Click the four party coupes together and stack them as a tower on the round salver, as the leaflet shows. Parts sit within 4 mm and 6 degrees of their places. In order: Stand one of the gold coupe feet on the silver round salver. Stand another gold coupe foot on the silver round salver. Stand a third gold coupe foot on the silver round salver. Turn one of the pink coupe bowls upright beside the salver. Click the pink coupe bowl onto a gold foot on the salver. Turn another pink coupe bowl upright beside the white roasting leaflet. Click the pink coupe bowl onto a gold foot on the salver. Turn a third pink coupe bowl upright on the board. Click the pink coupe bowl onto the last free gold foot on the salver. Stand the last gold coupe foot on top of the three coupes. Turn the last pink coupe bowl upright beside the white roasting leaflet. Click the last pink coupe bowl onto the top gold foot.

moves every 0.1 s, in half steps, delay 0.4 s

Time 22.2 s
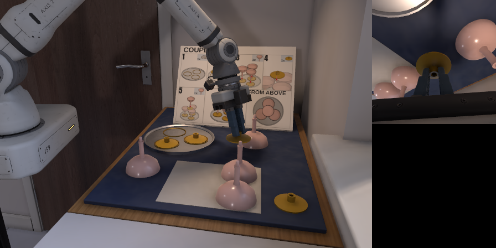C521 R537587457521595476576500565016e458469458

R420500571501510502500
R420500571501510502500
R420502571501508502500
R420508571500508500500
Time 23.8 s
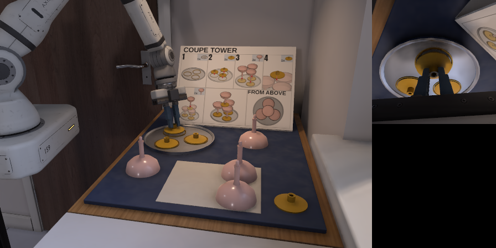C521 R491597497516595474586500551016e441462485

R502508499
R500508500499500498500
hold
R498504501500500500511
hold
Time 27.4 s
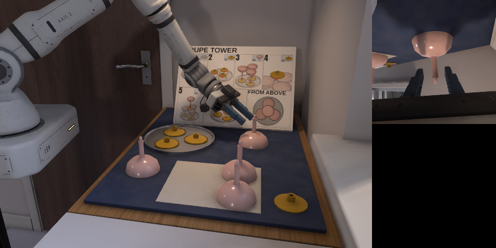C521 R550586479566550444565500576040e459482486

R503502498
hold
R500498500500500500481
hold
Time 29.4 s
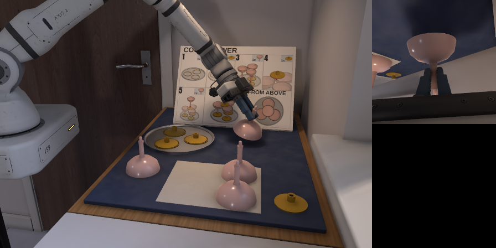C521 R553582475546575453571500570011e460477477

R483500511545514533500
R483504511544514531500
R483508511544514531500
R484508513546514530500
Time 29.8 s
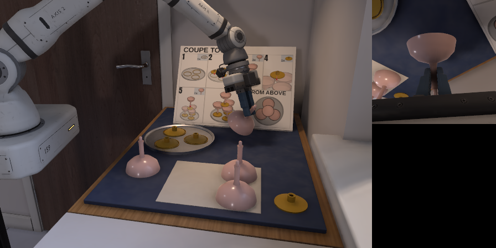C521 R550581477521594474578500563011e461476470

R486512511547514529500
R486516511548514526500
R485524510548514526500
R485528510550514525500
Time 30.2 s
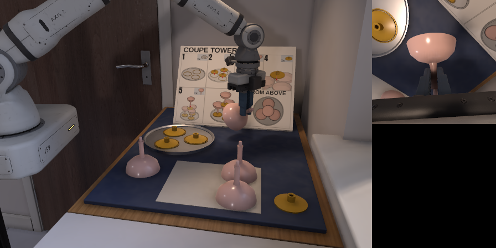C521 R547581480498600503584500555011e466480463

R488536510548514523500
R489540509549514521500
R489544509545512518500
R492544505541512516500
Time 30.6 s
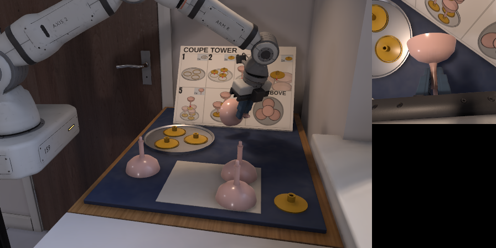C521 R544584482481592536589500546011e472488454

R493538504532510513500
R497530502524508508500
R498516501513504506500
hold
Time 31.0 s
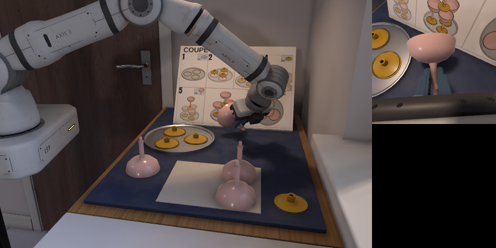C521 R542592484474571565593500537011e478501446

R500498500500500500500
hold
hold
R500502500
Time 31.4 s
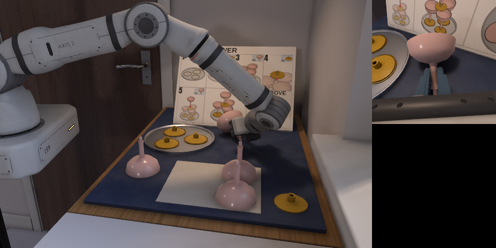C521 R541599484473556578595500532011e481511442

R500504500500500500513
R500504500
hold
hold
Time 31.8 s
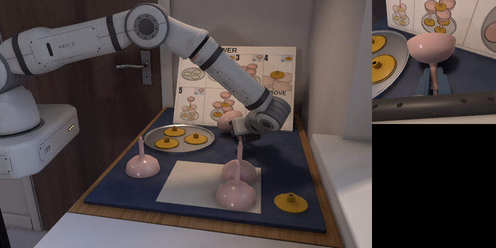C521 R541599484473556578595500532011e481511442

R498500501499500498500
R499500498491500497500
R499500498478500492500
R499500498466500488500
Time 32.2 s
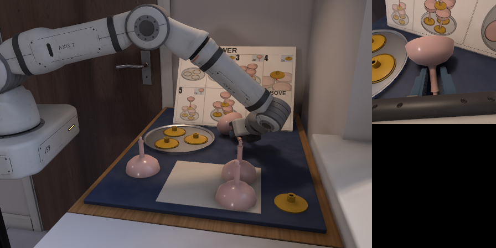C521 R541599484473556578595500532024e481512442

R499500498458500487500
R502500499454500484500
R502500496453500483500
R502502496453500483500
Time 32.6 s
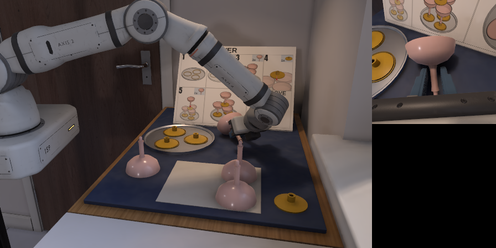C521 R541600484475564573595500532024e480508443

R501502494451500484500
R501504494453500485500
R500502496454500484500
R501502497457500485500
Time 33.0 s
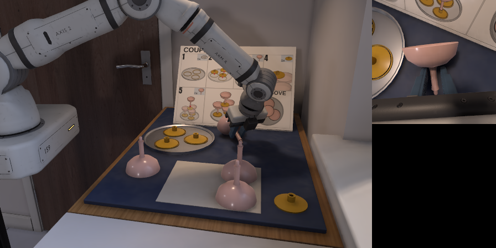C521 R541600484484586549595500532024e476496450

R501500497462500486500
R501502497473500491500
R501500497482500495484
R502500499491500497500
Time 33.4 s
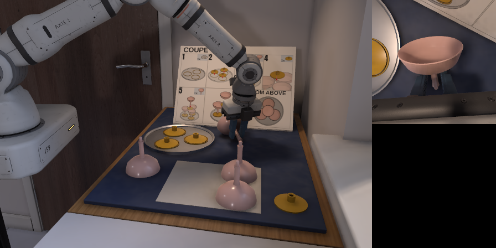C521 R541601483494598519595500532024e471488459

hold
hold
hold
hold
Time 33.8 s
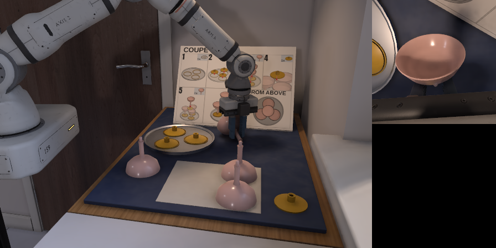C521 R542601482500600501595500532024e469486465

R499500498500500500496
hold
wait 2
R498478501507502503500
R497454502516504506500
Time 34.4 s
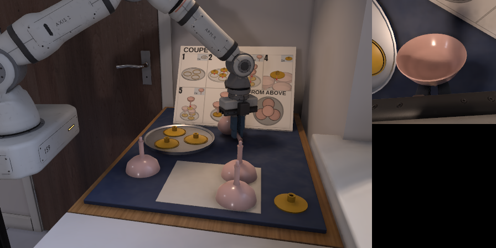C521 R542601482501600501595499532011e469485466

R489428502530506509500
R478418502539508513500
R462426503546508513500
R444442503547508515500
R427460502547510515500
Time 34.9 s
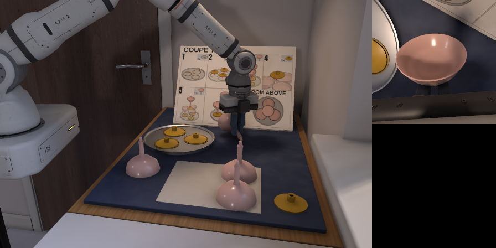C521 R541597482499600505595500531011e468483464

R418474503548510512500
R416488502548510512500
R417496501548510512500
R429504501547510510500
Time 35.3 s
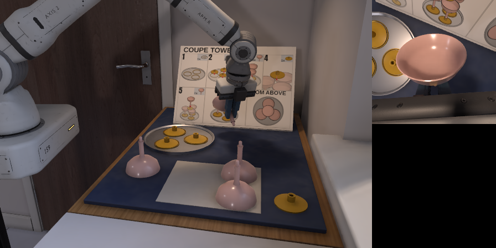C521 R534582483491593534597499526011e463474455

R442508502548510507500
R461518502545508507500
R477526501539508506500
R491530501531506504500
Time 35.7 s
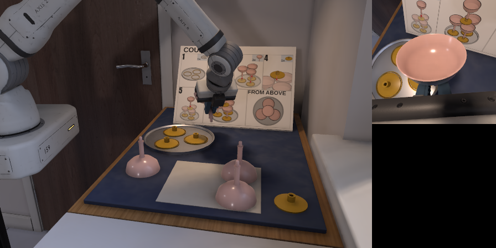C521 R518579483488576564598500518011e459468446

R496528500523504502500
R498518501511502502500
R500508500
R498500501500500500500
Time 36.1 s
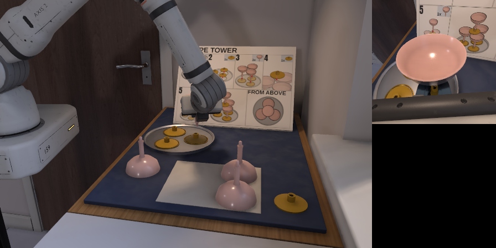C521 R509582484490552585599500512011e463474439

hold
hold
R500504500
R500508500
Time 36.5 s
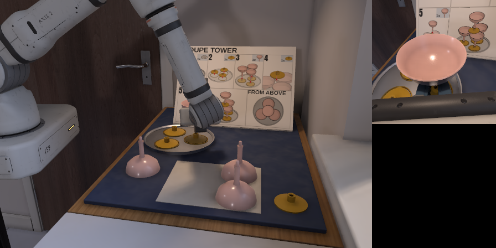C521 R508586484491543590600501510011e467480437

R500512500
R500514500
R500516500
R500516500
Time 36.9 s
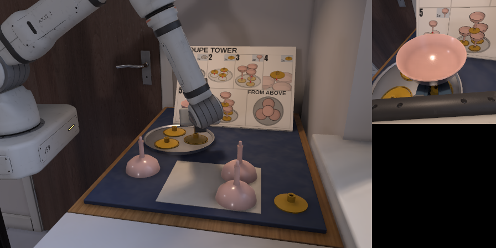C521 R508587484491543590600500510011e467480437

R500516500
R500514500
R500514500499500498500
R500520500
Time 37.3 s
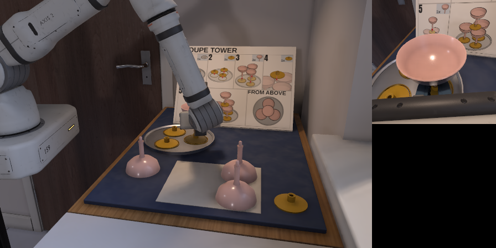C521 R508589484491543590600500510011e468482437

R500524500
R500528500
R498528501
hold
